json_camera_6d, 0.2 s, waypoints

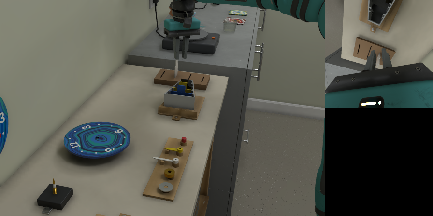R 61 -179 1317, -3 89 46, -94 13 -33, 18. Camera 568, 3 -89 -46
{"arm": {"position": [0.061, -0.179, 1.317], "rotation": [0.353, 0.437, -0.827, -0.935, 0.134, -0.328], "gripper": 0.018}}

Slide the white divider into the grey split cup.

{"arm": {"position": [0.056, -0.196, 1.366], "rotation": [-0.067, 0.453, -0.889, -0.997, -0.059, 0.045], "gripper": 0.018}}
